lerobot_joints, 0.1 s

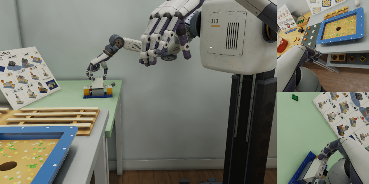R joints -41 53 54 109 57 -65 11, 359 -622 870, 2 -4 -100, 92 -38 3, 49, tips 15 14 124, 23 69 124, 5 87 125, -10 43 56, -22 42 51. L joints 75 38 -45 104 54 -103 45, 591 200 1085, 0 0 -100, -100 0 0, 96, tips 15 12 123, 21 -106 124, 4 -106 125, -13 -107 122, -28 -104 102. Torso joints 647. Base. Camera 941 592 1150, -55 -79 -26, -82 58 -1
{"right_j1.pos": -41.3, "right_j2.pos": 52.8, "right_j3.pos": 53.5, "right_j4.pos": 108.7, "right_j5.pos": 57.0, "right_j6.pos": -65.5, "right_j7.pos": 10.8, "right_grip.pos": 51, "right_thumb_x.pos": 14.7, "right_thumb_y.pos": 13.9, "right_thumb_z.pos": 123.9, "right_index_x.pos": 23.5, "right_index_y.pos": 69.5, "right_index_z.pos": 124.5, "right_middle_x.pos": 5.0, "right_middle_y.pos": 86.6, "right_middle_z.pos": 125.1, "right_ring_x.pos": -10.0, "right_ring_y.pos": 43.2, "right_ring_z.pos": 55.7, "right_little_x.pos": -21.7, "right_little_y.pos": 41.8, "right_little_z.pos": 50.6, "left_j1.pos": 75.0, "left_j2.pos": 38.4, "left_j3.pos": -45.2, "left_j4.pos": 103.9, "left_j5.pos": 53.6, "left_j6.pos": -103.4, "left_j7.pos": 45.2, "left_grip.pos": 100, "left_thumb_x.pos": 15.0, "left_thumb_y.pos": 12.0, "left_thumb_z.pos": 123.1, "left_index_x.pos": 21.1, "left_index_y.pos": -105.6, "left_index_z.pos": 124.2, "left_middle_x.pos": 4.0, "left_middle_y.pos": -106.2, "left_middle_z.pos": 125.3, "left_ring_x.pos": -12.6, "left_ring_y.pos": -106.9, "left_ring_z.pos": 121.5, "left_little_x.pos": -28.1, "left_little_y.pos": -104.4, "left_little_z.pos": 102.2, "t1.pos": 647.4, "forward.pos": 0.0, "left.pos": 0.0, "turn_left.pos": 0.0}

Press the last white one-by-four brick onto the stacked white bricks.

{"right_j1.pos": -41.4, "right_j2.pos": 52.4, "right_j3.pos": 53.3, "right_j4.pos": 108.7, "right_j5.pos": 56.8, "right_j6.pos": -65.1, "right_j7.pos": 10.7, "right_grip.pos": 57, "right_thumb_x.pos": 14.6, "right_thumb_y.pos": 10.2, "right_thumb_z.pos": 123.9, "right_index_x.pos": 23.5, "right_index_y.pos": 74.3, "right_index_z.pos": 124.4, "right_middle_x.pos": 5.0, "right_middle_y.pos": 88.5, "right_middle_z.pos": 125.0, "right_ring_x.pos": -10.4, "right_ring_y.pos": 42.8, "right_ring_z.pos": 55.8, "right_little_x.pos": -21.3, "right_little_y.pos": 41.8, "right_little_z.pos": 50.5, "left_j1.pos": 75.0, "left_j2.pos": 38.4, "left_j3.pos": -45.2, "left_j4.pos": 104.0, "left_j5.pos": 53.6, "left_j6.pos": -103.5, "left_j7.pos": 45.2, "left_grip.pos": 100, "left_thumb_x.pos": 15.0, "left_thumb_y.pos": 12.0, "left_thumb_z.pos": 123.1, "left_index_x.pos": 21.1, "left_index_y.pos": -105.6, "left_index_z.pos": 124.2, "left_middle_x.pos": 4.0, "left_middle_y.pos": -106.2, "left_middle_z.pos": 125.3, "left_ring_x.pos": -12.6, "left_ring_y.pos": -106.9, "left_ring_z.pos": 121.5, "left_little_x.pos": -28.1, "left_little_y.pos": -104.4, "left_little_z.pos": 102.2, "t1.pos": 647.2, "forward.pos": 0.0, "left.pos": 0.0, "turn_left.pos": 0.0}
